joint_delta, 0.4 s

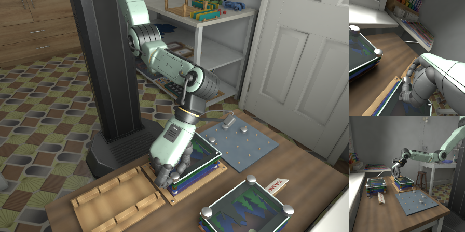R joints 5 35 62 -35 -84 72, 734 -164 789, 0 0 -100, 23 -97 0, 13, tips 23 34 128, 25 79 130, 8 53 84, -13 51 74. Torso joints 614. Base. Camera 1057 -388 1304, -65 45 -61, 57 82 1

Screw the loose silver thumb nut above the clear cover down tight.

R500500499500500500492t485506500i513493499m500500499r500500499
